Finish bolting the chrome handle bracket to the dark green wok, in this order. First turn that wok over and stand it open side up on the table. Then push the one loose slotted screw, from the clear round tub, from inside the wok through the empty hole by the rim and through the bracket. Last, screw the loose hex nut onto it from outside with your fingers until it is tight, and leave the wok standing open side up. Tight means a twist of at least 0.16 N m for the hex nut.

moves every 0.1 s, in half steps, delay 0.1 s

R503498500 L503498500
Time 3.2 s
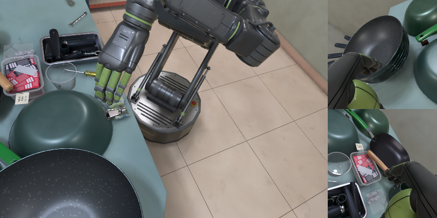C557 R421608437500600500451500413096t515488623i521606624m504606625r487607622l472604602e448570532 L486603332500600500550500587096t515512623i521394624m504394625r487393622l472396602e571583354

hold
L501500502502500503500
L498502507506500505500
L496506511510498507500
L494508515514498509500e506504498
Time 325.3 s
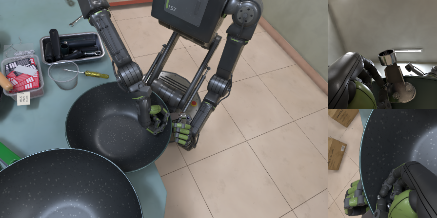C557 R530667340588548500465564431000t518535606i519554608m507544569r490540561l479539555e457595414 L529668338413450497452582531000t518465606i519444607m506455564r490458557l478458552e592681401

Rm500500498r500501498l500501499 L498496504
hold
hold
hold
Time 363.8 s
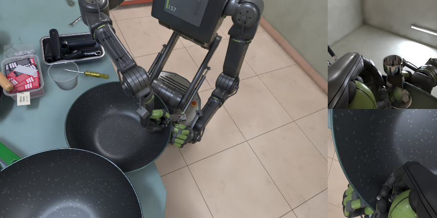C557 R530667339587549499452584477001t517534606i519555607m506544567r490542559l478540554e461614411 L528668337410457504471566569000t518464606i519444608m506456574r491459566l479460560e603682407

Lt497495498
Li502505498
Lt498494498i502505498
Lt498494498
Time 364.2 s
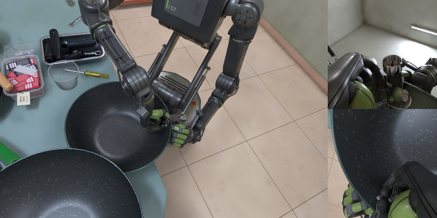C557 R530667339587549499452584477001t517534606i519554607m506544567r490542559l478540554e461614411 L528668337410457504471566569000t514463606i522445608m506456574r491459566l479460560e603682407

Li501505498
Lt497500500i502501500
Lt496503500i504498499
hold
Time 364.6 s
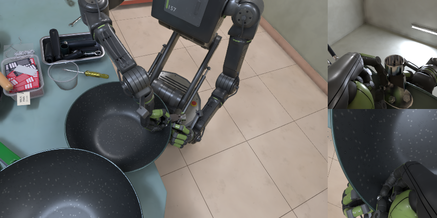C557 R530667339587549499452585477001t517534606i519555607m506544567r490542559l478540554e461614411 L528668337410457504471566569000t511462606i525446608m506456574r491459566l479460560e603682407

Rt501503498l501501499 Lt501503500i500496500
Lt506503500i495496501
Lt509502500i492496501
Lt508502500i492497500
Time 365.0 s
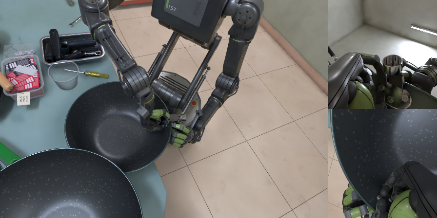C557 R530667339587549499452584477000t518535606i519555608m506544567r490542559l479541554e461614411 L528668337410457504471566569003t513466605i524441608m506456574r491459566l479460560e603682407

Lt505499499i496501499
Lt502497499i499505499
Lt500494499i501508499
Lt499495499i501507498
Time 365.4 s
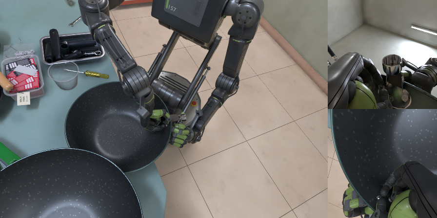C557 R530667339587549499452584477000t518535606i519555608m506544567r490542559l479541553e461614411 L528668337410457504471566569001t519465605i518442608m506456574r491459566l479460560e603682407

hold
Lt498496499i501505498
Li502505498
Lt498496499
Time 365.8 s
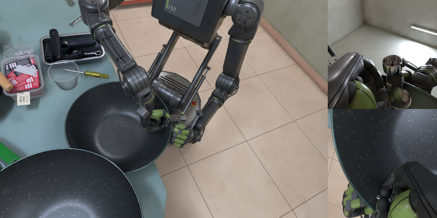C557 R530667339587550499452584477000t518535606i519555607m506544567r490542559l479541553e461614411 L528668337410457504471566569000t517463605i519444608m506456574r491459566l479460560e603682407

Lt498495499i503505498
Lt497495499i502506498
Li502506498
Lt498495498
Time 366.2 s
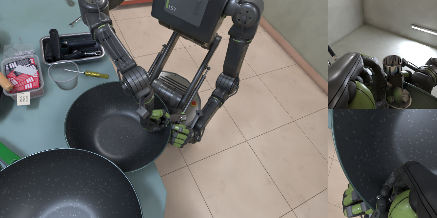C557 R529667339587549499452584477000t518535606i519555607m506544567r490542559l479541553e461614411 L528668337410457504471566569000t514462605i523444609m506456574r491459566l479460560e603682407

Lt498499500i502502499
Lt496502500i502499499
Lt496503500i503498499
Lt498503500i501497499
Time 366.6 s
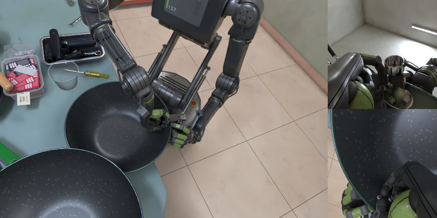C557 R529667339587550499452584477000t518535606i519555607m506544567r490542559l479541553e460614411 L528668337410457504471566569000t510463605i526445608m506456574r491459566l479460560e603682407

Lt503503500i497496500
Lt508503500i493496500
Lt510502500i492497500
Lt507500500i495500500
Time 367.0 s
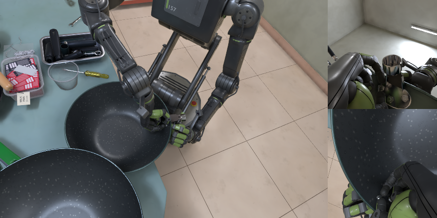C557 R530667339587549499452584477000t518535606i519555608m506544567r490542559l479541553e461614411 L528668337410457504471566569003t514466605i522440607m506456574r491459566l479460560e603682407

Lt503498500i498503500
Lt500495499i500507499
Lt500494499i501507499
Lt499496499
